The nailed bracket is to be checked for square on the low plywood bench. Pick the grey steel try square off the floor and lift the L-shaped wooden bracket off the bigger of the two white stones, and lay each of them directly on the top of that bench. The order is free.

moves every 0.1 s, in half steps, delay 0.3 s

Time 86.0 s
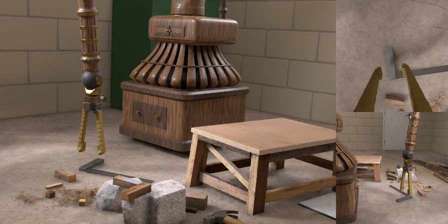C511 R416642744500600500593500464080

R497538501499500502474
R500528500
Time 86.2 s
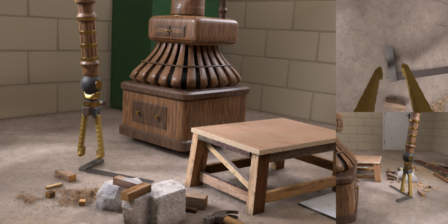C511 R416650744501600500593500464064

R501518498
R502510501
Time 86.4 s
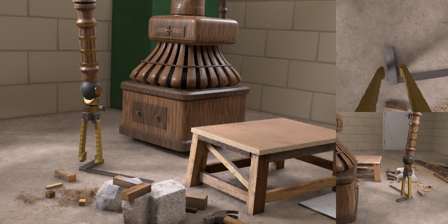C511 R416654744500600500593500464047

hold
hold
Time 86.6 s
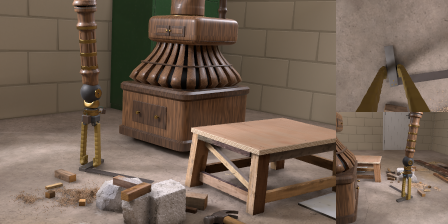C511 R416655744500600500593500464043

R498498499500500500460
R500500500500500500460
